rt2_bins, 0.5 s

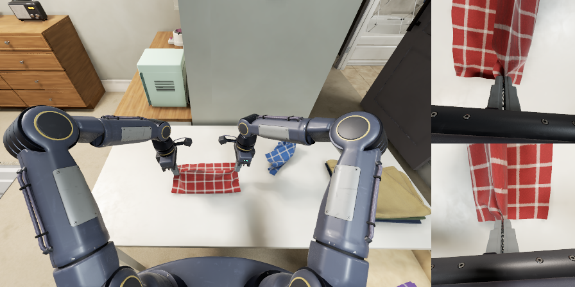R 519 -90 891, -11 13 -98, 99 7 -10, 1. L 500 164 891, -9 -14 -99, -99 -7 10, 2. Base. Head 0 49. Camera 52 0 1577, 66 0 -75, 0 -100 0

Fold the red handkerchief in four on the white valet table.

0 153 130 112 127 138 132 255 150 130 111 126 138 130 255 128 128 128 128 128
